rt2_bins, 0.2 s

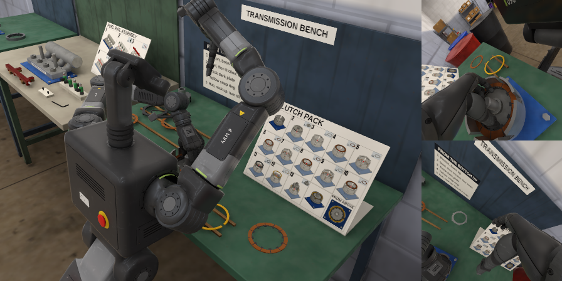R 435 49 1271, -1 0 -100, 100 0 -1, 96, tips 15 -12 123, 21 106 124, 4 106 125, -13 107 122, -28 104 102. L 325 93 927, -3 -5 -100, 21 98 -6, 46, tips 2 3 124, 17 -77 127, 5 -40 64, -9 -38 59, -21 -38 54. Base. Camera -355 -711 1713, 59 60 -55, 72 -69 2

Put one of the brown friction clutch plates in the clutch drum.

0 128 128 128 128 128 128 0 128 128 128 128 128 128 128 128 128 128 128 128 128 128 128 128 128 128 128 128 128 83 141 110 137 126 150 129 129 126 137 127 126 134 128 127 133 128 128 128
